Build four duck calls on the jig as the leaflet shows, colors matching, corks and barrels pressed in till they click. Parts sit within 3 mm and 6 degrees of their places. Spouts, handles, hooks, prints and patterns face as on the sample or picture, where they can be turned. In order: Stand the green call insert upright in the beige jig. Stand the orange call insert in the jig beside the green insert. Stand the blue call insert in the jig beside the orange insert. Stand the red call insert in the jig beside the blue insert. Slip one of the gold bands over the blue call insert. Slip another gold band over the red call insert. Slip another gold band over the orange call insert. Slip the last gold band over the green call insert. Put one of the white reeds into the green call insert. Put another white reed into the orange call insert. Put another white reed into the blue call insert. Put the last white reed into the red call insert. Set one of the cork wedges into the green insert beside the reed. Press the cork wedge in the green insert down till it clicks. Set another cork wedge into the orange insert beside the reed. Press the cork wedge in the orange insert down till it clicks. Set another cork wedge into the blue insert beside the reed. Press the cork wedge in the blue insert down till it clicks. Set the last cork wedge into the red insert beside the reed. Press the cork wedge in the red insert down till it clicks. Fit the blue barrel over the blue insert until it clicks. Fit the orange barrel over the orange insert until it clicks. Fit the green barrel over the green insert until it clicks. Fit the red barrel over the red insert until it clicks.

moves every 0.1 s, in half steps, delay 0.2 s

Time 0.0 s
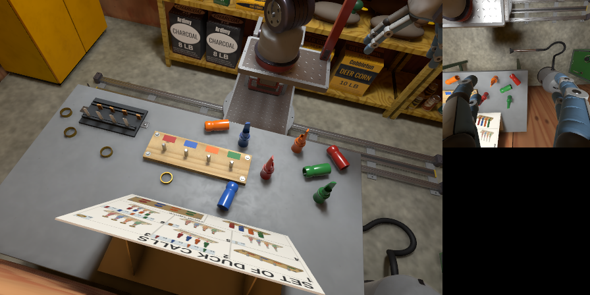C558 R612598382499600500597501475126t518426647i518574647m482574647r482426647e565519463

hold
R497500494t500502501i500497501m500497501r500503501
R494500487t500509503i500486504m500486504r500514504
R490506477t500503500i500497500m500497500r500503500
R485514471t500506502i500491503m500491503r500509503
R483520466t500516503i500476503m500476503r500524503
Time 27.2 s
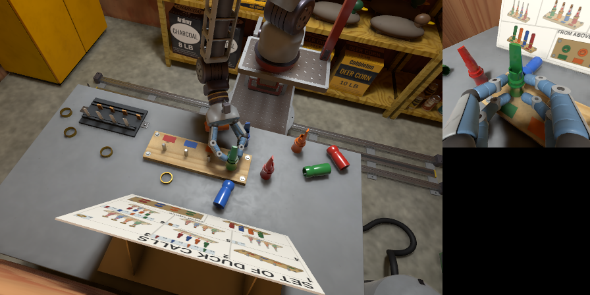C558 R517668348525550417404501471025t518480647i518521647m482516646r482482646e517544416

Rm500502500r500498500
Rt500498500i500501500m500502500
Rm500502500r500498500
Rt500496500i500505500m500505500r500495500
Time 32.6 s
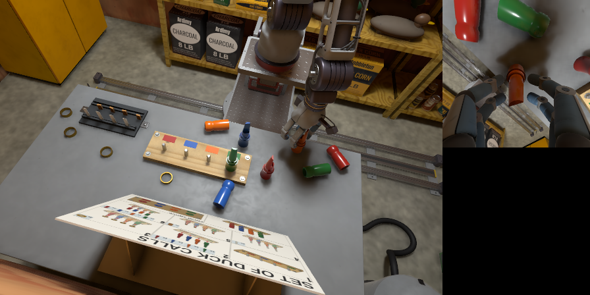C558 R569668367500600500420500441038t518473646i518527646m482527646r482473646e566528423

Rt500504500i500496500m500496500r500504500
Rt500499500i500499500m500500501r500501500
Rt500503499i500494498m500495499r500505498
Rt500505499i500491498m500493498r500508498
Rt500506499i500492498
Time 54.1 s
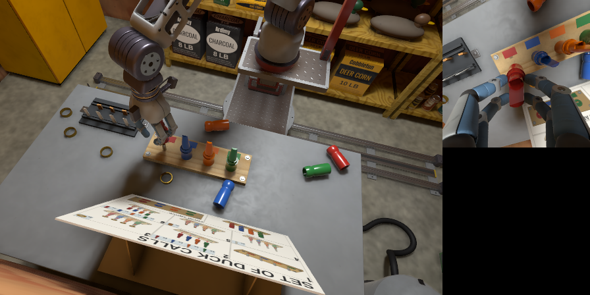C558 R466651352501600500582499442026t518479647i518521647m482518646r482483646e520542416

Rt500505499i500492498m500499500r500501500
Rt500504499i500494499m500502501r500498501
Rt500503499i500495499m500504501r500496501
Rt500503499i500496499m500504501
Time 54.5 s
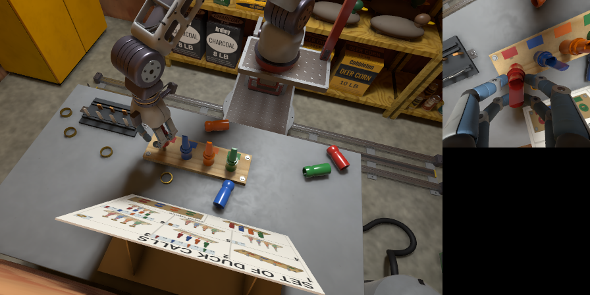C558 R466654352500600499582499442025t518480647i518521646m482514644r482487644e519543415

Rt500502499i500496499r500497501
Ri500497499m500502501
R500500500500498500500r500498501
Rt500504499i500495499m500499500r500501500
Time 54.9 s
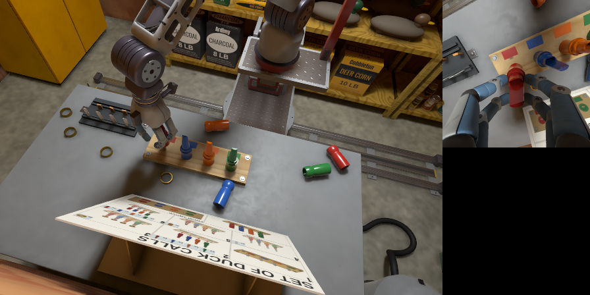C558 R466654352500600499582499442026t518479647i518521647m482518645r482484645e519543415

Ri500494498m500498499r500502499
Rt500505499i500493498m500497499r500503499
Rt500504499i500494498m500499500r500501500
Rt500503499i500495499m500501500r500499500
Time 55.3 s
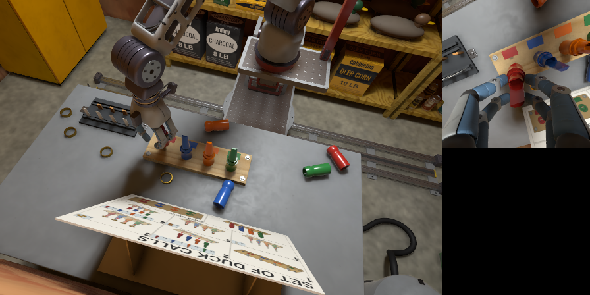C558 R466654352500600499582499443026t518480647i518521647m482518646r482483646e519543415

Ri500496499
Rr500498500
Rt500502499i500497499m500502501r500498501
Ri500496499m500501501r500499501
Rt500505499i500493498m500498500r500503500
R499510499t500506498i500492497m500495498r500505498
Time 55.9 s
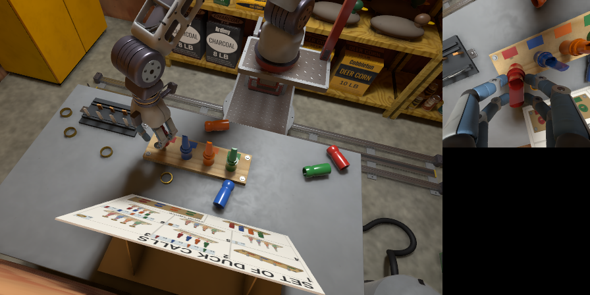C558 R466654352500600499582499443026t518479647i518521647m482518645r482483646e519543415

R499522499500498500500
R499536499t500504499i500494499m500499500r500501500
R500540500499498501500i500495499m500502501r500498501
R500536500t500503499m500503501r500497501
